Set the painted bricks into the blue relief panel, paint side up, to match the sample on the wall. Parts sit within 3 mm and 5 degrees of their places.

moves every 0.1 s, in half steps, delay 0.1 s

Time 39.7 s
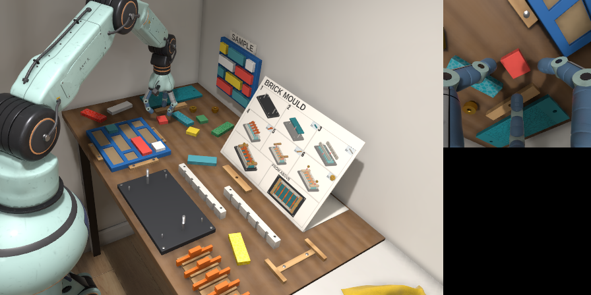C536 R463698580500600500420500560058t500463647i532519647m468518647e441588510

R501548501
R499538501
R500522500
hold
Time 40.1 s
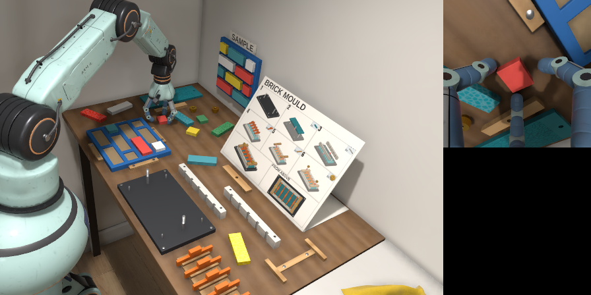C536 R463706580500600500420500560058t500463647i532519647m468518647e442594512

hold
Rt500506500i495497500m506497500
Rt500512500i490494500m511494500
Rt500513500i490494500m511494500
Rt500510500i490494500
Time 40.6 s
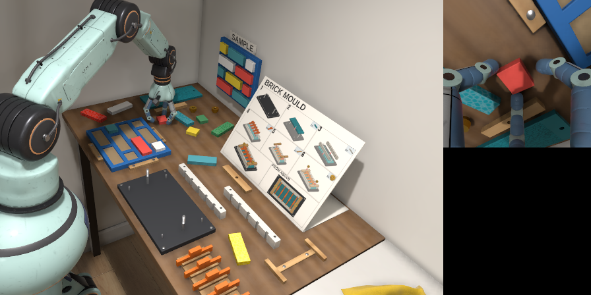C536 R464706580500600500420500560045t500470647i527515647m474516647e442593512

Rt500503499i495497500m503497499
Rt500505497i497499498m507493496
R499498501
R499478501t500506498i499500499m507493497
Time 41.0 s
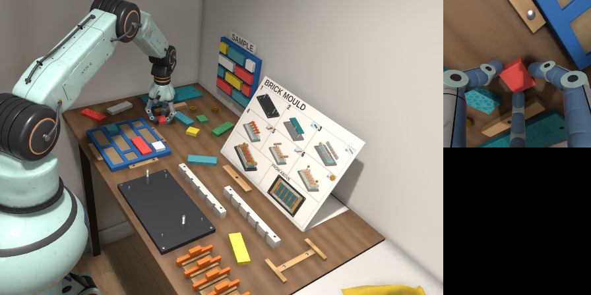C536 R464706580500600500420500560040t500471647i521512646m475517647e442593512

R499454499
R496434487
R492426472
R482442440499496501500
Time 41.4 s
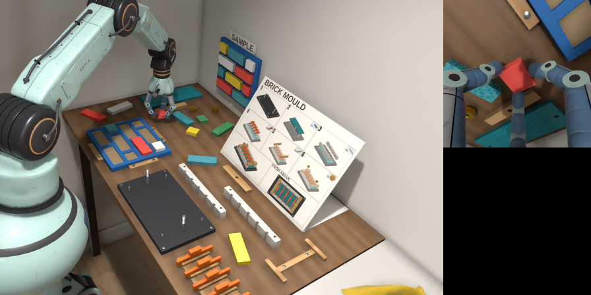C536 R463695578500600501420500560040t500471647i521512646m475517647e440582508

R472468410497492500500
R470486396497490500500
R468494395499490501500
R470498393499490501500i499500499m506492497
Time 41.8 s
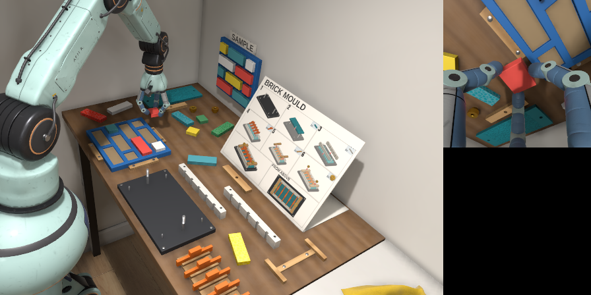C536 R457689558500600500417500555040t500471647i521512646m475517647e438565496

R470500393499490501500
R468504395499490501500
R467508396497490500500
R471520403497492500500
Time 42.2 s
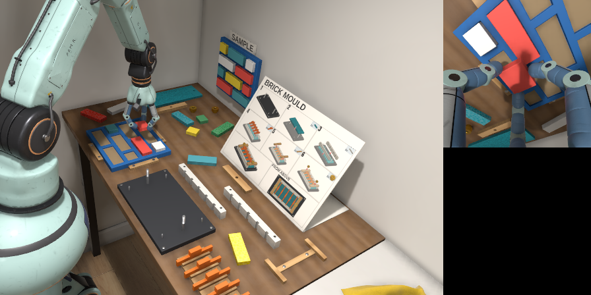C536 R450689535500600501413500549040t500471647i521512645m475516647e436555485

R475532416500492500500
R483540444500494500500
R491540470
R496526487t500506498i499501500m505492498
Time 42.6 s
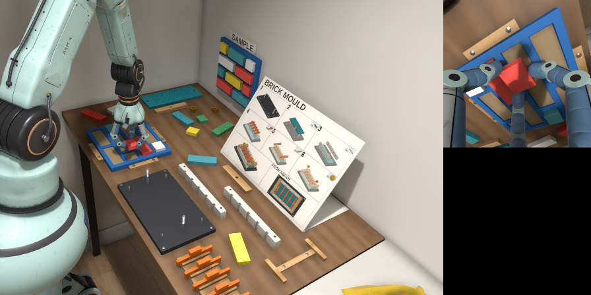C536 R446697519500600501410500544040t500471647i521512645m475516647e437555485

hold
R500500500
Ri499498499
hold
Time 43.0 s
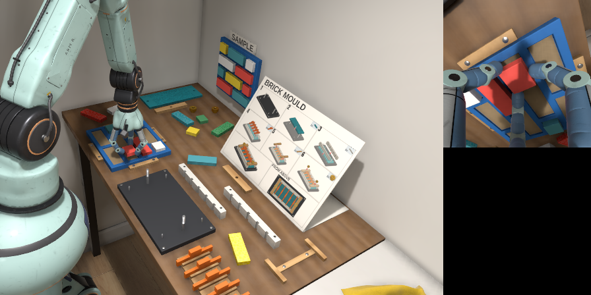C536 R446699518500600500410500544040t500471647i521513645m474516647e437556486

R503508503i499499500
R506516503500502500500
R506514503
R501510501
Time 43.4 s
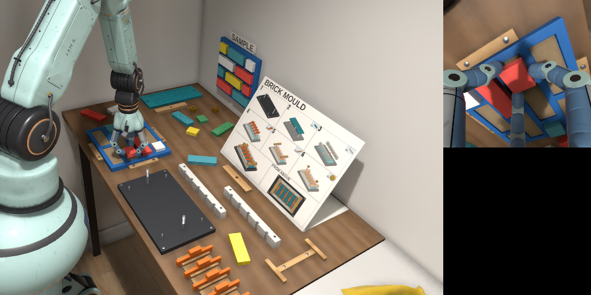C536 R446701519500600500411500545040t500471647i521513646m474516647e438558488

R500508500
R500508500t500505499i499500500m504494498
Rt500502500i499500500m502498500
Rt500499500i501501500m499501500
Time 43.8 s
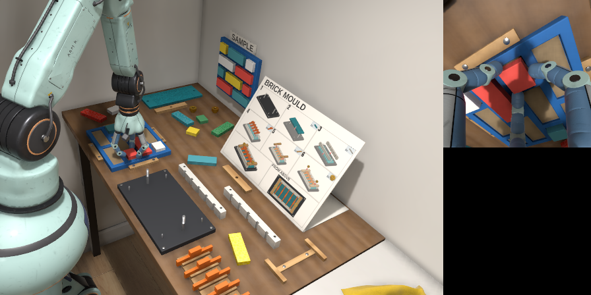C536 R446703519500600500411500545040t500471647i521513646m474516647e439559489

Rt500497500i503502500m497502500
Rt500495499i505503500m495503500
Rt500493499i508504500m493503500
Rt500495499i507503501m493502500
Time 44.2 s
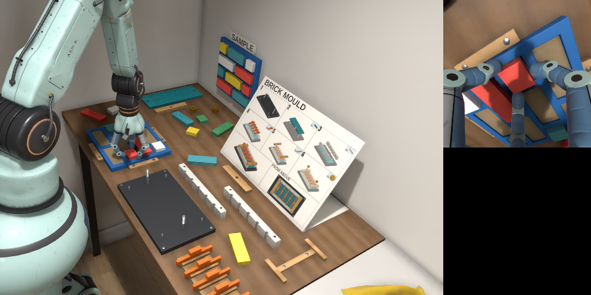C536 R446703519500600500411500545047t500467647i524515646m472518647e439559489

Rt500498500i505502501m494502500
Rt500501500m495501500
hold
Rm498500500
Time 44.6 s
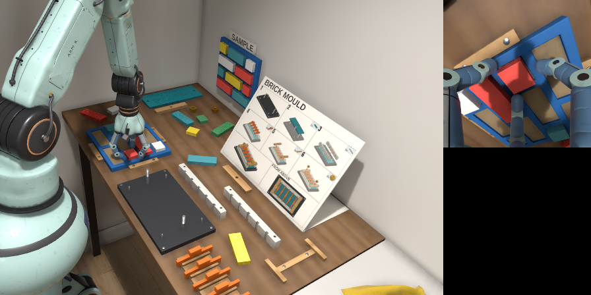C536 R446703519500600500411500545057t500464647i530517647m466519646e439559489

hold
Rm500499500
R500496500
R500480500m501499500
R503458497t500497500i504502500m500501500
R512438486500508500500
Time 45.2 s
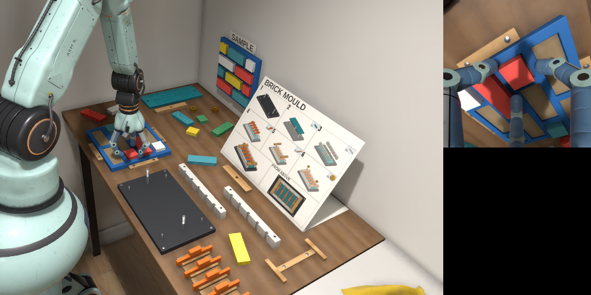C536 R447698519500600500411500545058t500464647i531518647m466519646e437556485

R526430472500516500500m500501500
R548442452500524500500
R564462434499530501500
R572480425499534501500
